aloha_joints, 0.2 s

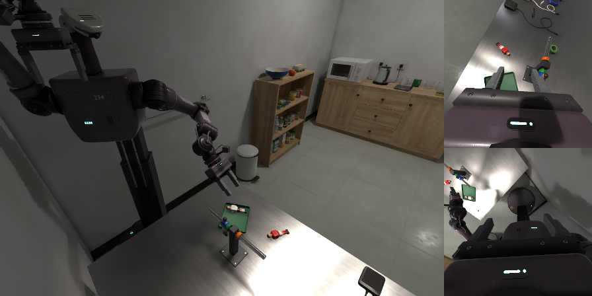R joints 162 6 -124 81 80 109 -47, 306 37 680, 0 0 -100, 0 -100 0, 110. L joints -51 33 45 133 -36 -58 -83, 341 522 235, 49 52 -70, 79 -60 10, 59. Torso joints 849. Camera 936 435 809, -84 7 -54, 10 100 -2
[-0.895, 0.573, 0.783, 2.319, -0.626, -1.010, -1.444, 0.53, 2.822, 0.101, -2.170, 1.407, 1.389, 1.895, -0.823, 1.00, 0.849]

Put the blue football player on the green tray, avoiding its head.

[-0.899, 0.649, 0.617, 2.287, -0.405, -0.997, -1.668, 0.51, 2.823, 0.099, -2.175, 1.408, 1.398, 1.891, -0.817, 1.00, 0.850]
